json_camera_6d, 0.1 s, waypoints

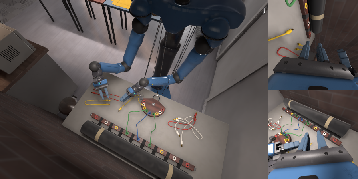R -205 54 873, 28 94 19, -94 31 -13, 27. L -95 84 989, -77 63 10, -33 -25 -91, 27. Base. Camera 1080, -1 -43 -90
{"right": {"position": [-0.205, 0.054, 0.873], "rotation": [0.182, 0.139, -0.973, -0.943, 0.306, -0.133], "gripper": 0.027}, "left": {"position": [-0.095, 0.084, 0.989], "rotation": [0.551, 0.735, -0.395, -0.326, -0.247, -0.913], "gripper": 0.027}, "base": [0.000, 0.000, 0.000]}

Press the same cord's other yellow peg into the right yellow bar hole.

{"right": {"position": [-0.204, 0.054, 0.873], "rotation": [0.189, 0.137, -0.972, -0.941, 0.309, -0.139], "gripper": 0.027}, "left": {"position": [-0.119, 0.105, 1.003], "rotation": [0.330, 0.545, -0.771, -0.612, -0.498, -0.614], "gripper": 0.027}, "base": [0.000, 0.000, 0.000]}
